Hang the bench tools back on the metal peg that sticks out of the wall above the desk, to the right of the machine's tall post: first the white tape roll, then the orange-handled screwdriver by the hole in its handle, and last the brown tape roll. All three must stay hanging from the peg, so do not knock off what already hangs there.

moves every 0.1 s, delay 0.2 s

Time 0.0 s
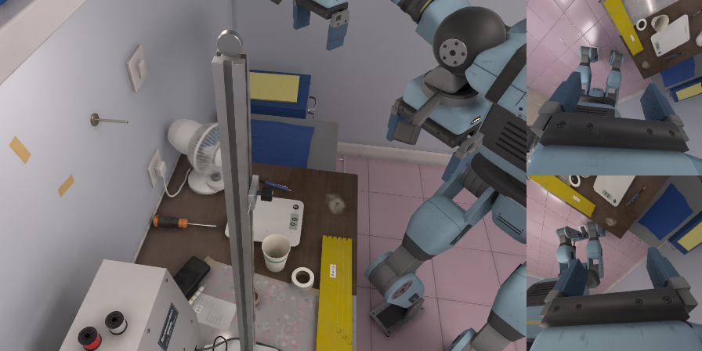C548 R529607442500600500442500582094e552588536 L561607355500600500442500581094e633577287

hold
R500500499
R502500496498501499500
R505500492496503497500
R509500486494505494500
R512499480491507491500
R515498474489510489500e499494496
R519495470487513486500e499494496
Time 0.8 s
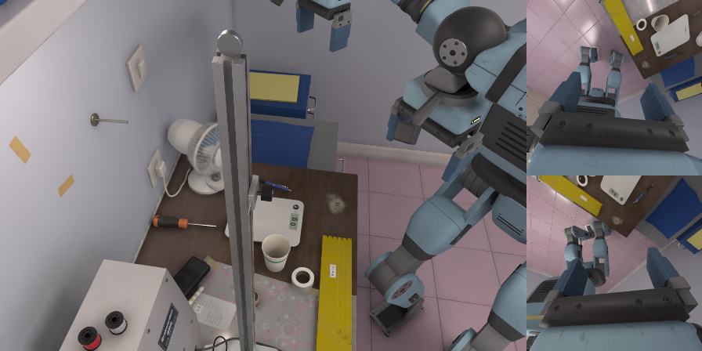C548 R532607438507599492447510584094e551587535 L561607356500600500442500581094e633577287

R523491466486515482500e497495495
R525487462485518477500e496495493
R526482459486521473500e496495493
R525476457487523469500e495495491
R523471455488525464500e494495490
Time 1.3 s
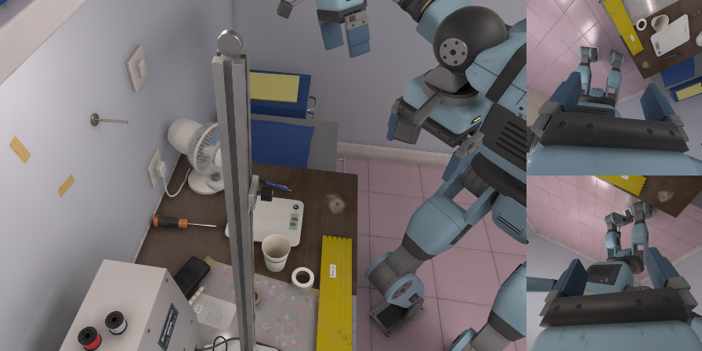C548 R544602419532587462483544588094e550583531 L561607355500600500442500581094e633577287

R519465455491528458500e494495490
R513461456494529454500e494494489
R505459457496529450500e493495488
R496460459498528446500e493496488
R486463461501528443500e493496487
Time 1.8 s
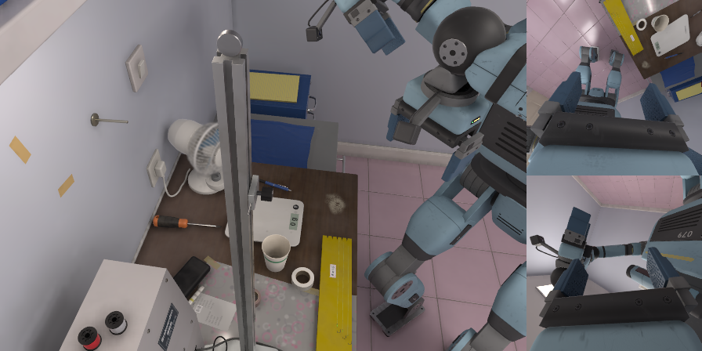C548 R554584394554543427562539568094e546579524 L561607355500600500442500581094e633577287

R477468464503527441500e492496486
R469477467505526439500e492497486
R464488471506525438500e492498486
R461499475507524438500
R461509478508523440500
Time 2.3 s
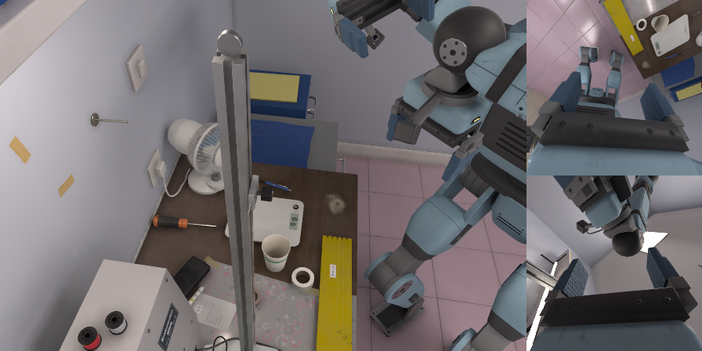C548 R543567374528498404579444524094e542576516 L561607355500600500442500581094e633577287

R463519483508523442500
R468528487508523444500
R474534491509522448500
R479538495509521453500
R487538498509519457500
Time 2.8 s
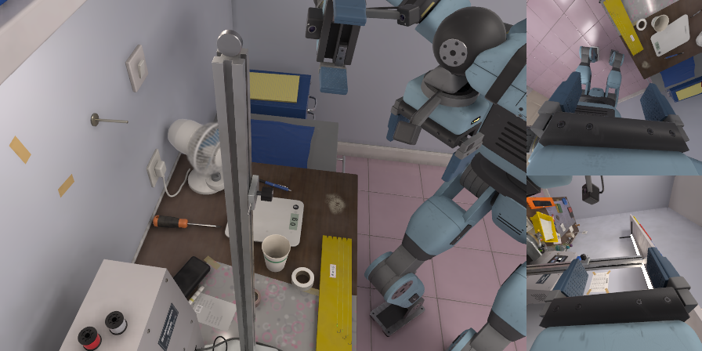C548 R524576364483507402485401495094e538575508 L561607355500600500442500581094e633577287

R493536501509518462500
R497534503509516468500e495501490
R500530503508514473500
R501525504508512478500
R503519504507510483500
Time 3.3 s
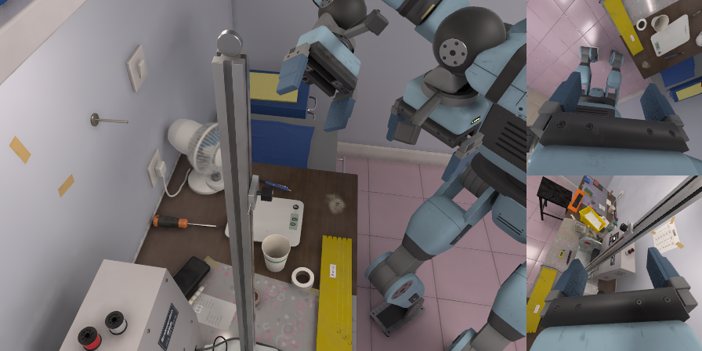C548 R518596364469542415421439499094e536575503 L561607355500600500442500581094e633577287

R504513503504507488500
R503508502502504493500
R501504501502502497500
R500501500501500499500
hold
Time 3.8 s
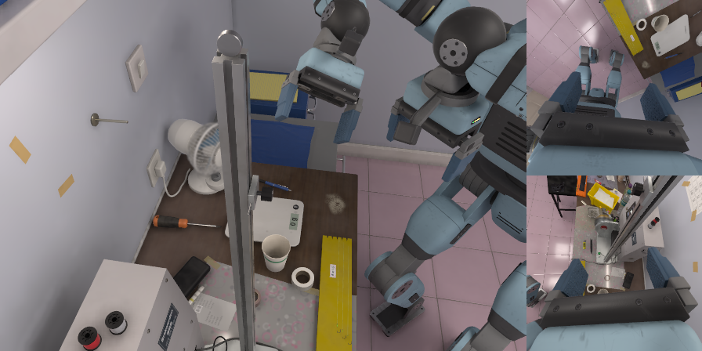C548 R520605365470557424408461507094e535574500 L561607355500600500442500581094e633577287

hold
hold
R500503500e499505500 L500503500e500503500
R500511500e499513500 L500511500e500511500
R499519500e500519500 L500519500e500518500
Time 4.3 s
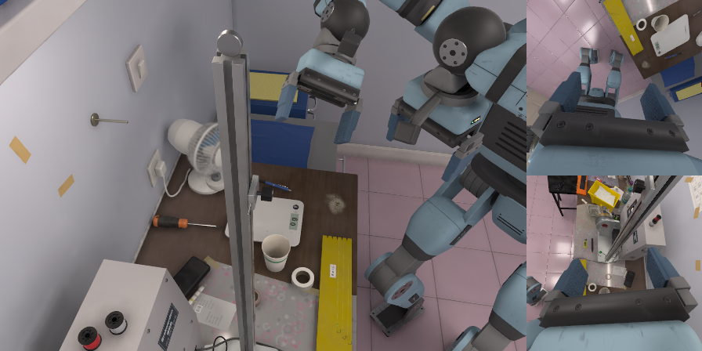C548 R520605365470558424408461507094e535575501 L561608355500600500442500581094e633577287

R499524500e500522500 L499523500e500522500
R500524500e499522500 L499524500e500523499
R500522500e499521500 L500522500e500521499
R500516500e501518500 L501516500e501518500
R500508500e501511500 L501508500e501511501
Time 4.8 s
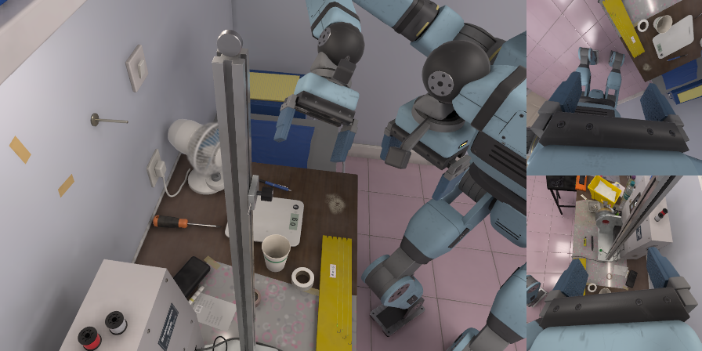C548 R519617365470558424408461507094e535587501 L561620355500600500442500581094e632589287

hold
hold
hold
R500501500
hold
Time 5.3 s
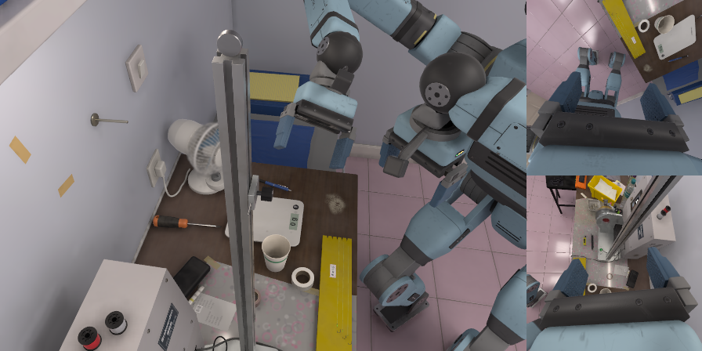C548 R520619365470558424408461507094e535590501 L561622356500600500442500581094e633591287

R500505501500502499500
R501511502500505498500
R502524504501510495500
R502537505502515492496
R502547507503519489500e494503488
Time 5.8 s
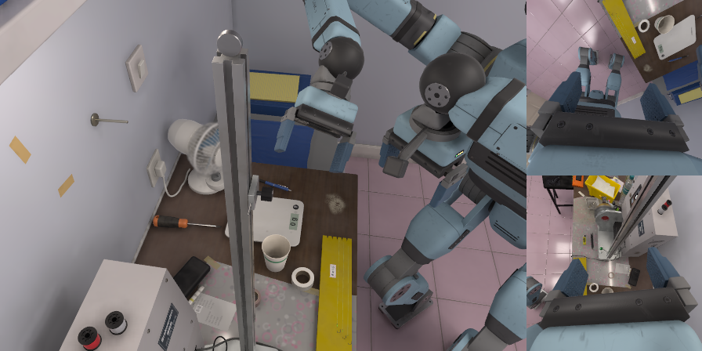C548 R520625366466560427408465514094e534590500 L561622356500600500442500581094e633591287

R502554509503521488494e493505485
R504556509503523488500e490509482
R504557509503523487500e489511478
R504557509503523487500
R505557510504523487497
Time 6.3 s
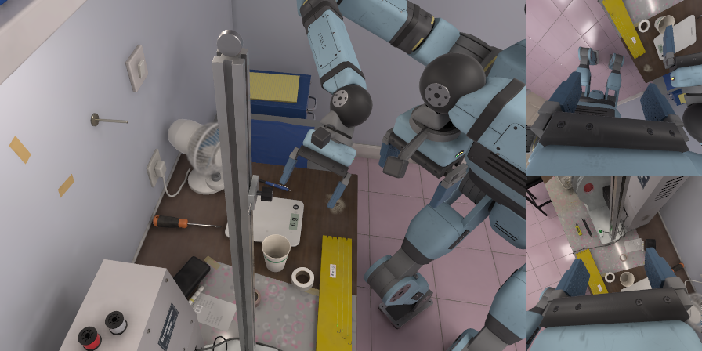C548 R521654371455572447415484550088e529595491 L561622355500600500442500581094e633591287

R505557510504523487500e488518475
R505557510503523488500e489519474
R506557510503523488500e489523477
R506556510503523487496e491526476
R506556509503523487500e491528478
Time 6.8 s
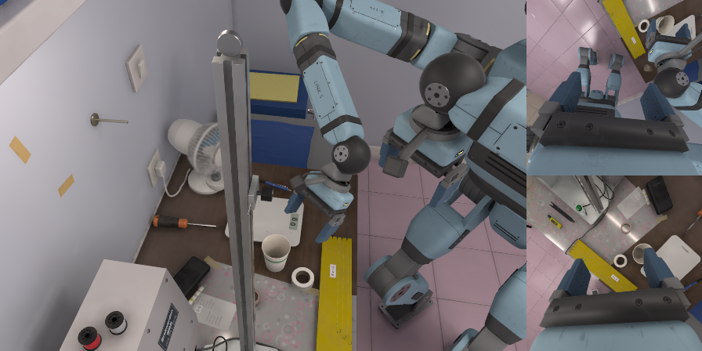C548 R524687377456586473443497582085e523606478 L561622355500600500442500581094e633591287

R506556509503523488500e492530479
R506555508503520489500e493531483
R505552507503516491500e495532485
R503549504502512493500e496542492
R502547502501508496500e497542497 Le500502500
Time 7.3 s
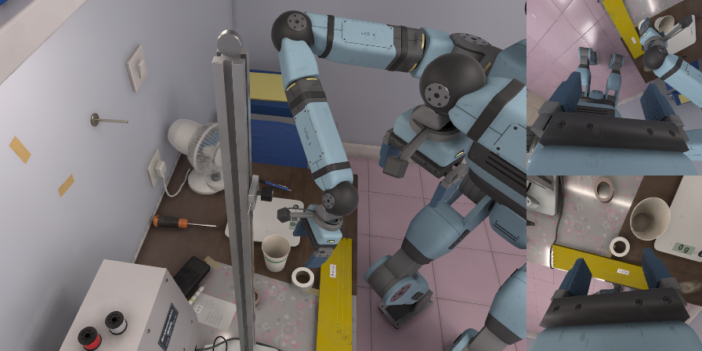C548 R528718381469595493480500598081e518623467 L561622355500600500442500581094e633591287

R501544502500505497500e499532494 Le500501499
R500540501500503498500e500525492
R500533500e501521490
R500525500500501500500e501515493
R500516500e501510495
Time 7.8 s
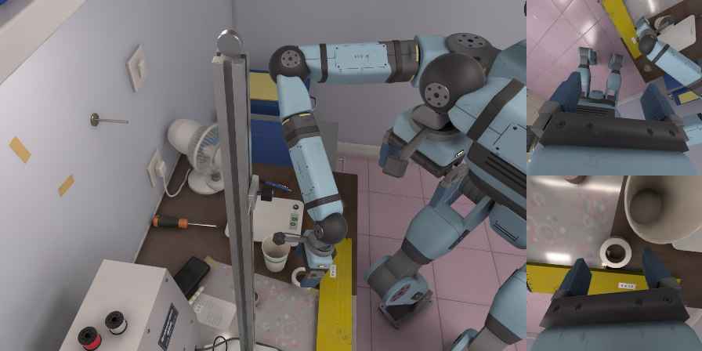C548 R528741382474597498490500599081e518640463 L561622355500600500442500581094e632592287

R500507500
R501502500
hold
hold
hold
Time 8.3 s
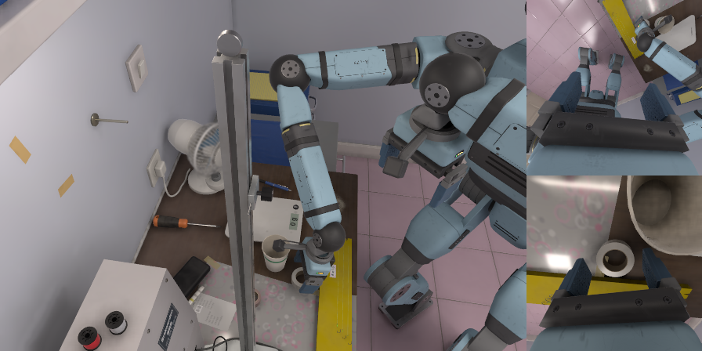C548 R528746382474597498490500600081e518643462 L561622355500600500442500581094e632592287

R500498500
R500497501
R501497501
R501497501
hold
hold
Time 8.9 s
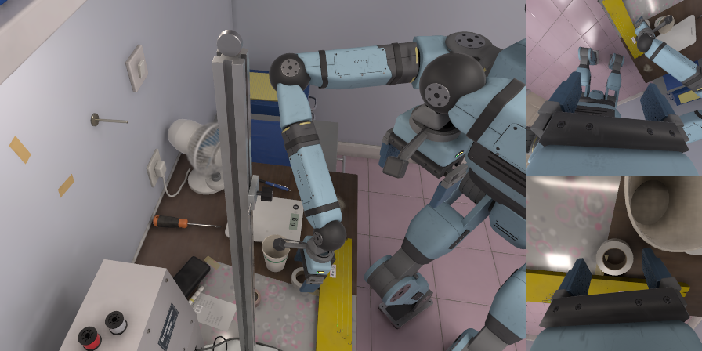C548 R528744382474597498490500600081e518642463 L561622355500600500442500581094e632592287

hold
R500503500500500500496
R500505500500500500495
R500507500
R500508500
R500509500
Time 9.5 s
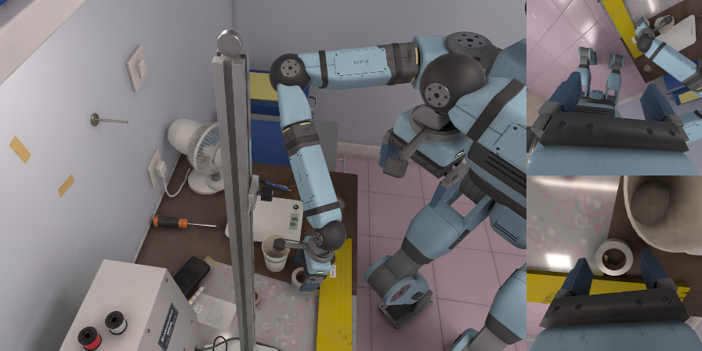C548 R528745382474597498490500600076e518644462 L561622355500600500442500581094e632592287

R500508500
R500506500
R500505500
hold
hold
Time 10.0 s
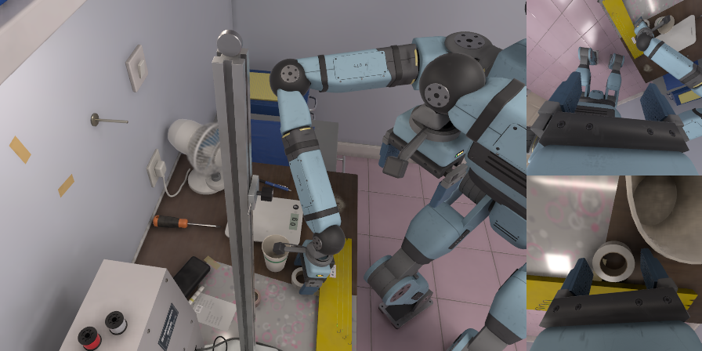C548 R528750382474596498490500600076e518646461 L561622355500600500442500581094e632592287

R500499500500500500460
R500500500500500500460
R500500500500500500460
R500500500500500500460
R500500500500500500490
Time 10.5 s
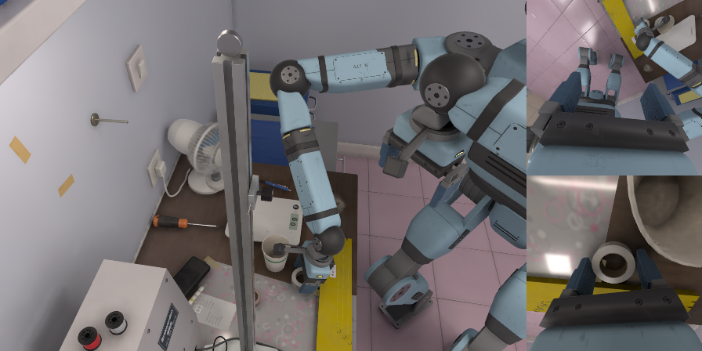C548 R528750382474596498490500600057e518647461 L561622355500600500442500581094e632592287

R500500500500500500490
R500500500500500500490
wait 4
R500497500
R500493500e499493501
R500484500e499489501
R500475500500500501500e499485504
R498463500500501503500e499479506
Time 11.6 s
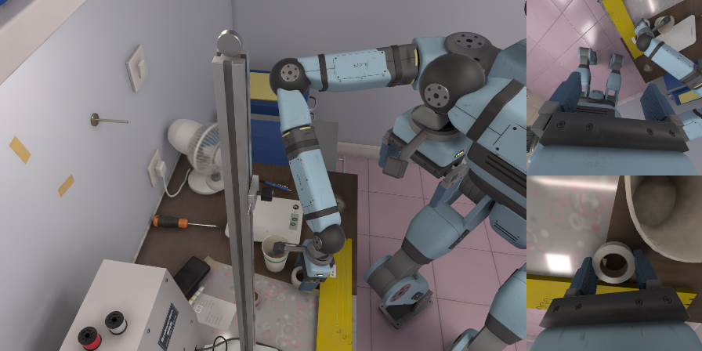C548 R528747382474597498490500600057e518644462 L561622355500600500442500581094e632592287

R497454501500501506500e499473508
R492449503501501509500e500470510
R485447504501502512500e501468510
R477448506501503515500e502471512
R469450509501503518500e503471513
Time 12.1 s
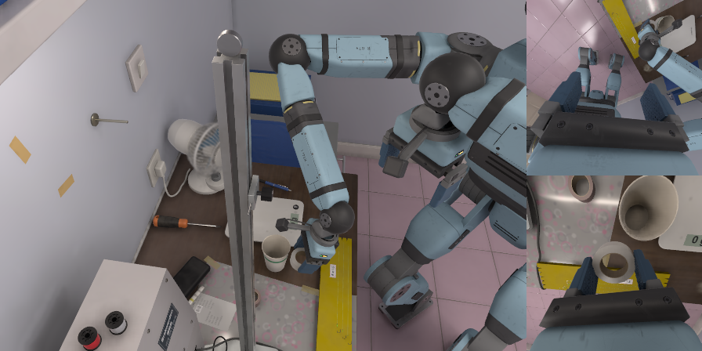C548 R525721383461592498492498600057e518629467 L561622355500600500442500581094e632592287

R463452511501503520500e504473512
R459453512501503522500e503485518
R458454513501503522500e503493521
R458453513501503523500e504489517
R458453513501503523500e505485512
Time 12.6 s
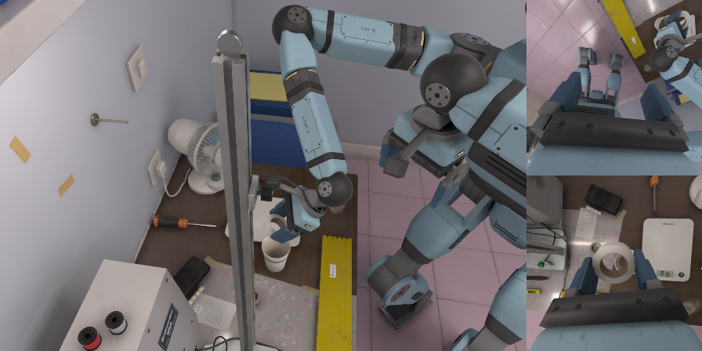C548 R504694390429571503499495600057e520618477 L561622355500600500442500581094e632592287

R459452512501504522500e503495516
R459452512501504522500e503498516
R459454514501503522500e504493513
R460453513501503521500e504491511
R461452512501503521500e502501513
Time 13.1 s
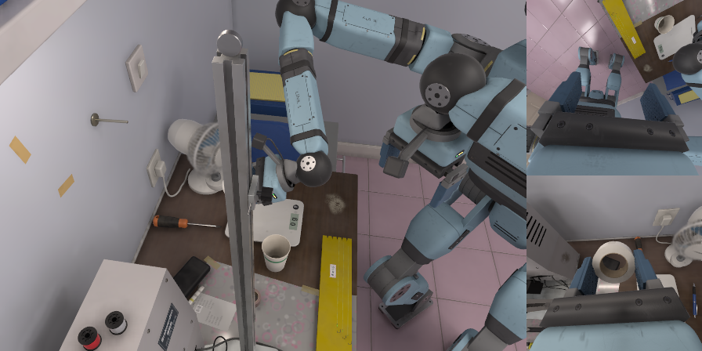C548 R481667397407535509508495600057e522613485 L561622356500600500442500581094e632592287

R461454512501503521500e502503511
R461458513501503521500e502498505
R462465511501502520500e500504503
R465473509501502517500e498511502
R470484508501502514500e498508499
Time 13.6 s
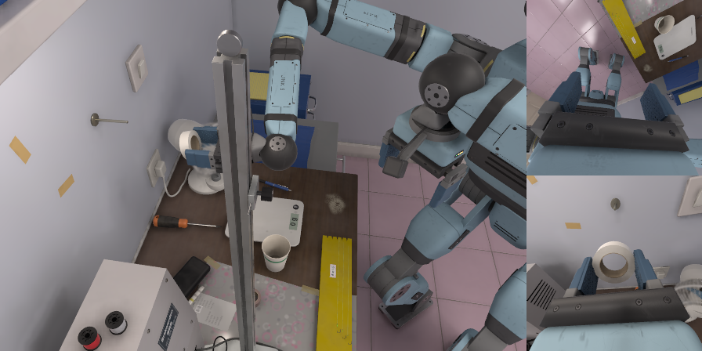C548 R459643404401496515515498599057e523613490 L561622355500600500442500581094e632592287

R475493506500501511500e498504495
R483498503500500507500
R490500501500500503500
R496501500500500501500
R499501500
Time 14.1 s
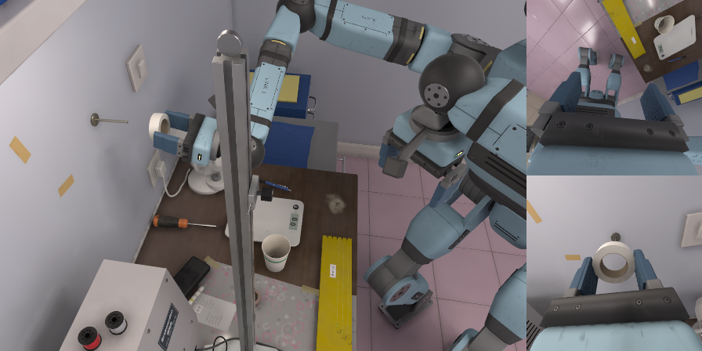C548 R447638407404479517518500598057e522616489 L561622355500600500442500581094e632592287

hold
hold
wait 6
R495500501
R488500502
R480500504
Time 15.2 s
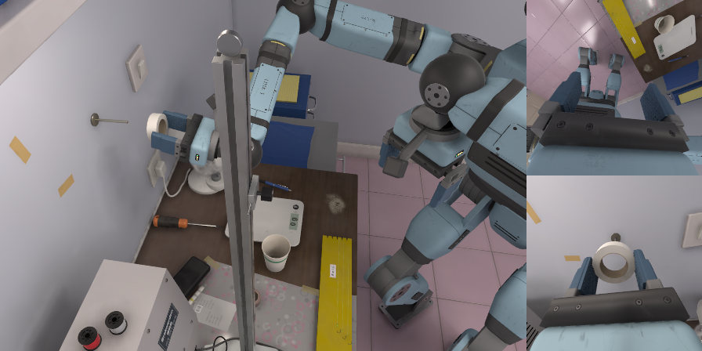C548 R446638407404479517517500598057e522616488 L561622355500600500442500581094e632592287

R474501505500499500500
R474501505e499500495
R476501504
R478500503
R479501503
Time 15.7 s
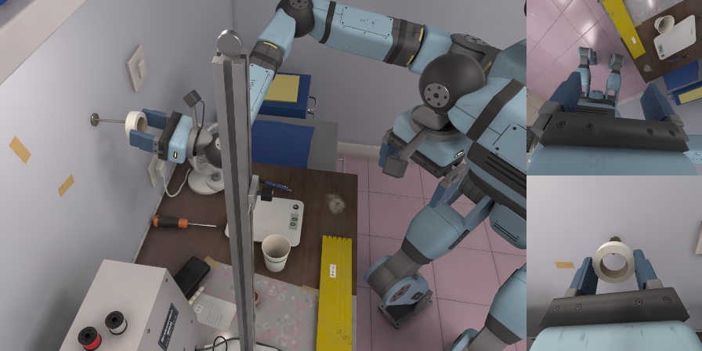C548 R433639409404479516517500599057e521617486 L561622355500600500442500581094e632592287

R479502504
R480502504
R481502503
R483502503e498501491
R487503502
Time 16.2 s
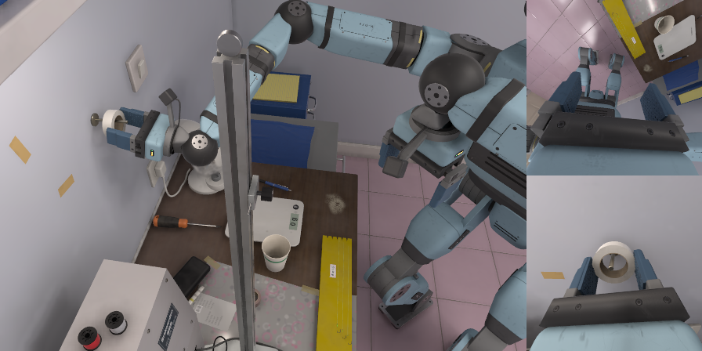C548 R421640411404479516517500599057e520620482 L561622355500600500442500581094e632592287

R492503502
R496503501
R498502500
R500501500
hold
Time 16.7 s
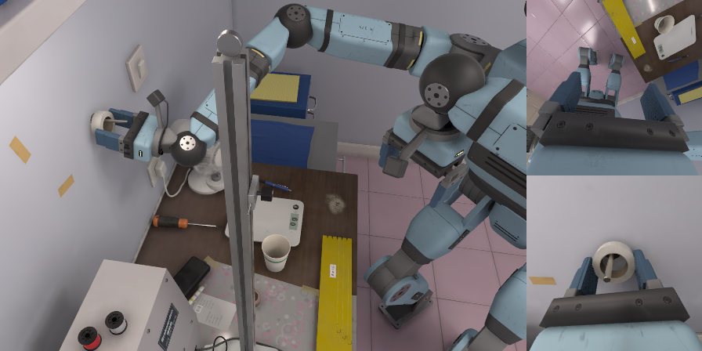C548 R417641412404479516517500599057e520620480 L561622355500600500442500581094e632592287

hold
hold
R500500500500500500518
hold
hold
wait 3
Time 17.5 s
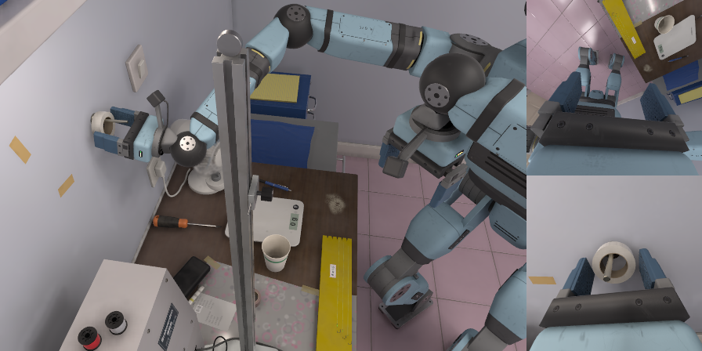C548 R417641412404479516517500599075e520620480 L561622355500600500442500581094e632592287

hold
hold
R503500499
R507500499
R515501498500500499500
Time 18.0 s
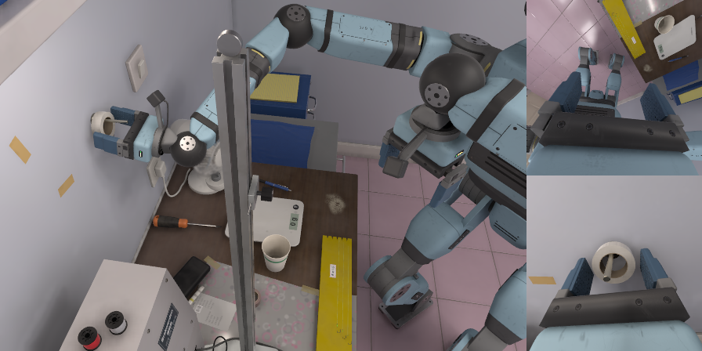C548 R417641412404479516517500599075e520620480 L561622355500600500442500581094e632592287

R523504497500500496500
R528512497499500492500e503495513
R528521498498500488497e503497513
R521534503498499482500e502504514
R512545507497499478496e502508514
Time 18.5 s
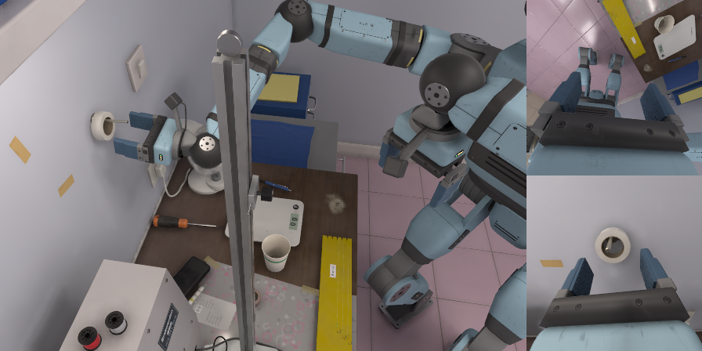C548 R430647411402491516516500599075e521619486 L561622355500600500442500581094e632592287

R505553511497499475500e501510511
R501557512497499473500e501510509
R500556513497499473500e501510508
R501556512497499473496e500510504
R501556512497499473500e500512503
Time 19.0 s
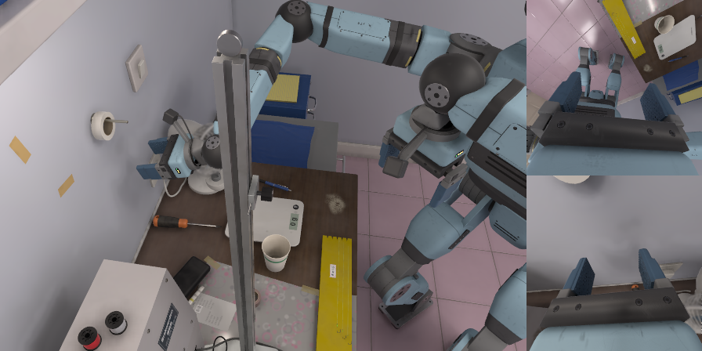C548 R433675416408538514514498599071e522624492 L561622355500600500442500581094e632592287

R501556512497498473500e499513500
R501555512496498473500e498515497
R502555513496499473496e498515494
R503555513497499473500
R503553511497499474500
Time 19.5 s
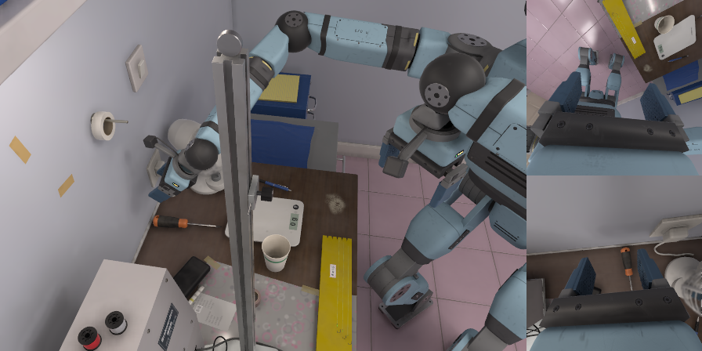C548 R434707423439579508510498599063e521632491 L561622355500600500442500581094e632592287

R502552510497499475500
R499549509497499477500
R497543507498499482500
R496534504498499487500
R496523502499500492500
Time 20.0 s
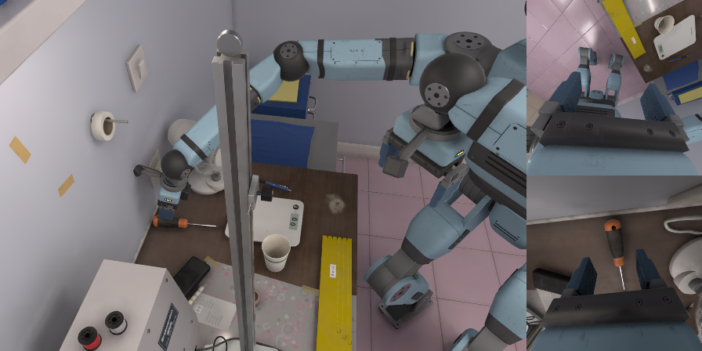C548 R434735429479598502508499600063e520649479 L561622355500600500442500581094e632592287

R497514501500500496500
R499507500500500498500
hold
hold
hold
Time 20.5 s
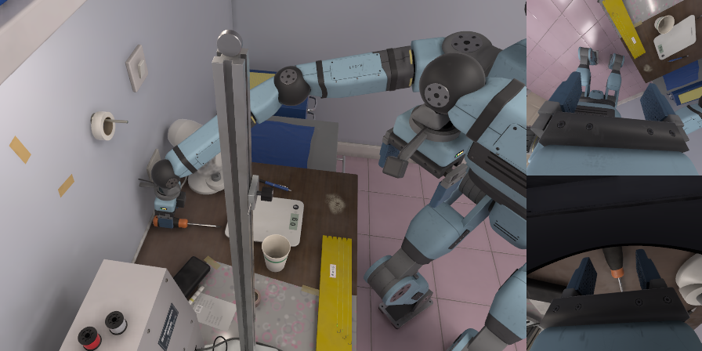C548 R433742429488599501508500600063e520657471 L561622355500600500442500581094e632592287

R500503500500500500493
R501506499500499500490e500500497
R502509498
R501510498
R500511500
R499510500
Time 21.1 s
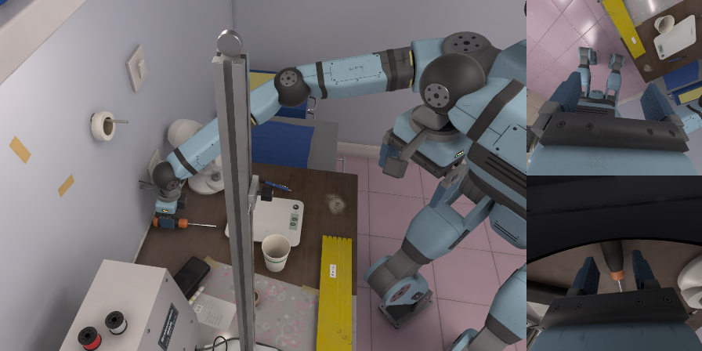C548 R433745429488599501507500600053e520659469 L561622355500600500442500581094e632592287

R499509500
R499510500500500500497
R499508500
R499505500
hold
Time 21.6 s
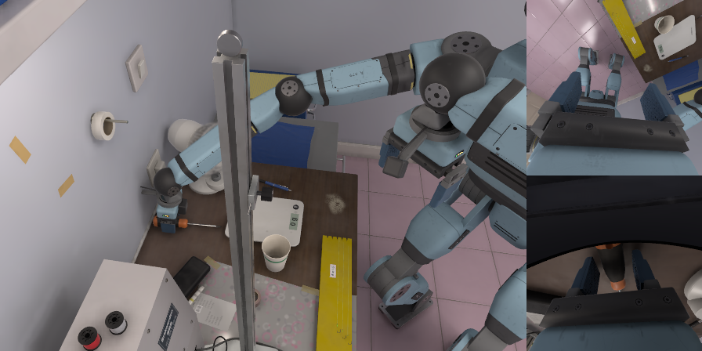C548 R433751429488599501507500600050e521663465 L561622355500600500442500581094e632592287

R500501500
R500501500500500500460
R500500500500500500460
R500500500500500500467
hold
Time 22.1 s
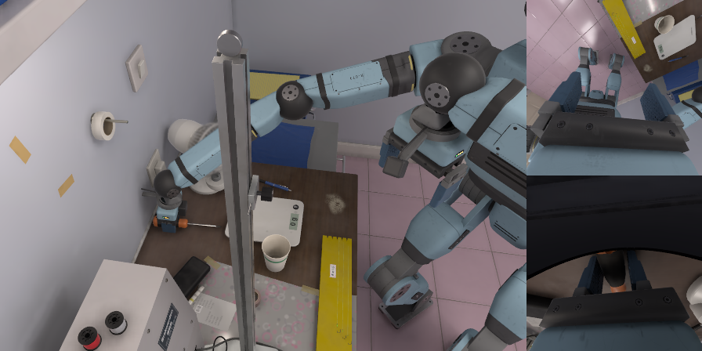C548 R433752429488599501507500600032e522664465 L561622355500600500442500581094e632592287

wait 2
R500497500
R500493500
R500485500500501501500
R500476500501501503500
R500464499501500506500e494467525
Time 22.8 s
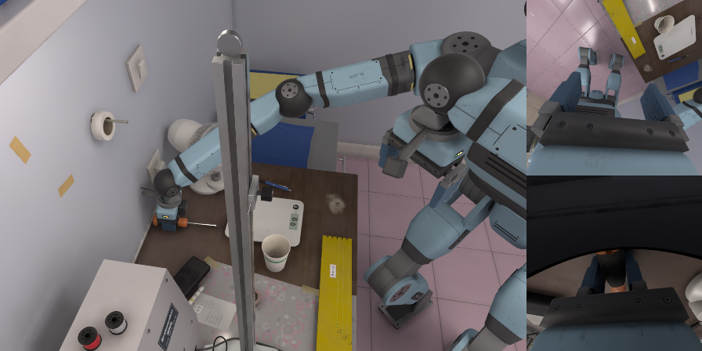C548 R432749429487599501508500600032e521661468 L561622355500600500442500581094e632592287

R501456498502501509500
R503450495503502514500
R505447492504502518500
R506446490504503521500
R508446487505503522500e503465516
